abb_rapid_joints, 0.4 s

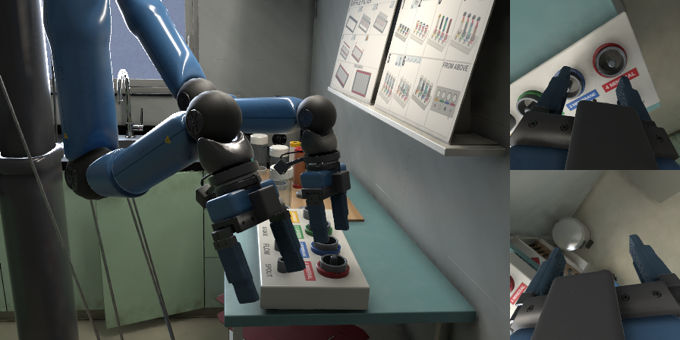R joints 42 -5 127 0 -93 1, 376 -486 177, 34 -32 -88, -68 -73 0, 94. L joints -44 37 61 0 -85 1, 523 -213 122, 16 -15 -97, -68 -73 0, 68. Torso joints 800. Base. Camera 310 -1028 486, 7 96 -28, 100 -7 2
T_ROB_R: MoveAbsJ [42.1,-4.9,126.5,-0.5,-93.5,0.6], vmax, fine, tool0;
T_ROB_R: g_MoveTo 94.0;
T_ROB_L: MoveAbsJ [-44.1,36.6,60.8,-0.2,-84.5,0.9], vmax, fine, tool0;
T_ROB_L: g_MoveTo 68.2;
Set_torso [800.4];
Set_base [0.0,0.0,0.0];

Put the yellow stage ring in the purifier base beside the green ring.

T_ROB_L: MoveAbsJ [-36.0,27.1,81.0,1.3,-96.2,-6.6], vmax, fine, tool0;
T_ROB_L: g_MoveTo 67.8;
Set_base [-0.1,0.2,0.0];
